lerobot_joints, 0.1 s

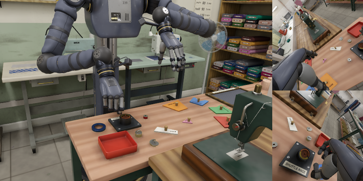R joints 17 28 -32 110 11 -78 38, 517 -175 61, 0 0 -100, 100 0 0, 17, tips 17 22 107, 17 65 108, 6 43 74, -10 40 66, -21 39 59. L joints 66 34 -76 126 37 -98 81, 466 76 213, 0 0 -100, -100 0 0, 96, tips 15 12 123, 21 -106 124, 4 -106 125, -13 -107 122, -28 -104 102. Torso joints 754. Camera 1187 -439 434, -83 43 -36, 44 90 4
{"right_j1.pos": 16.6, "right_j2.pos": 27.9, "right_j3.pos": -31.8, "right_j4.pos": 109.8, "right_j5.pos": 11.3, "right_j6.pos": -77.7, "right_j7.pos": 38.0, "right_grip.pos": 18, "right_thumb_x.pos": 16.5, "right_thumb_y.pos": 22.2, "right_thumb_z.pos": 106.8, "right_index_x.pos": 17.4, "right_index_y.pos": 65.0, "right_index_z.pos": 108.0, "right_middle_x.pos": 6.0, "right_middle_y.pos": 43.1, "right_middle_z.pos": 74.4, "right_ring_x.pos": -9.8, "right_ring_y.pos": 40.0, "right_ring_z.pos": 65.8, "right_little_x.pos": -21.0, "right_little_y.pos": 39.3, "right_little_z.pos": 59.4, "left_j1.pos": 65.9, "left_j2.pos": 34.3, "left_j3.pos": -75.5, "left_j4.pos": 126.4, "left_j5.pos": 36.7, "left_j6.pos": -98.2, "left_j7.pos": 81.3, "left_grip.pos": 100, "left_thumb_x.pos": 15.1, "left_thumb_y.pos": 12.0, "left_thumb_z.pos": 123.1, "left_index_x.pos": 21.1, "left_index_y.pos": -105.7, "left_index_z.pos": 124.2, "left_middle_x.pos": 4.0, "left_middle_y.pos": -106.2, "left_middle_z.pos": 125.3, "left_ring_x.pos": -12.5, "left_ring_y.pos": -106.9, "left_ring_z.pos": 121.6, "left_little_x.pos": -28.1, "left_little_y.pos": -104.4, "left_little_z.pos": 102.2, "t1.pos": 753.6}

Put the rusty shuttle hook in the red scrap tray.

{"right_j1.pos": 17.3, "right_j2.pos": 25.4, "right_j3.pos": -32.9, "right_j4.pos": 109.1, "right_j5.pos": 8.6, "right_j6.pos": -79.3, "right_j7.pos": 39.6, "right_grip.pos": 9, "right_thumb_x.pos": 17.5, "right_thumb_y.pos": 29.5, "right_thumb_z.pos": 106.4, "right_index_x.pos": 18.2, "right_index_y.pos": 61.7, "right_index_z.pos": 107.9, "right_middle_x.pos": 6.0, "right_middle_y.pos": 43.2, "right_middle_z.pos": 74.4, "right_ring_x.pos": -9.9, "right_ring_y.pos": 39.9, "right_ring_z.pos": 65.7, "right_little_x.pos": -20.8, "right_little_y.pos": 39.3, "right_little_z.pos": 59.4, "left_j1.pos": 65.9, "left_j2.pos": 34.3, "left_j3.pos": -75.5, "left_j4.pos": 126.4, "left_j5.pos": 36.7, "left_j6.pos": -98.2, "left_j7.pos": 81.3, "left_grip.pos": 100, "left_thumb_x.pos": 15.1, "left_thumb_y.pos": 12.0, "left_thumb_z.pos": 123.1, "left_index_x.pos": 21.1, "left_index_y.pos": -105.7, "left_index_z.pos": 124.2, "left_middle_x.pos": 4.0, "left_middle_y.pos": -106.2, "left_middle_z.pos": 125.3, "left_ring_x.pos": -12.5, "left_ring_y.pos": -106.9, "left_ring_z.pos": 121.6, "left_little_x.pos": -28.1, "left_little_y.pos": -104.4, "left_little_z.pos": 102.2, "t1.pos": 753.6}
